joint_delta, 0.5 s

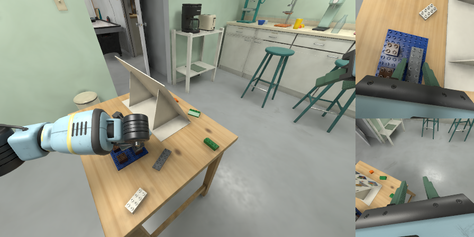R joints 133 64 -66 124 -112 95 61, 535 -324 339, 73 -11 -68, -14 -99 0, 42. L joints 109 37 -89 110 -134 101 114, 555 225 38, 41 38 -83, 68 -73 0, 42. Torso joints 312. Base. Camera 226 8 480, 74 7 -67, 9 -100 0

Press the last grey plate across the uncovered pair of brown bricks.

R499500500500500499500500 L536506519528525479403510 B500500500
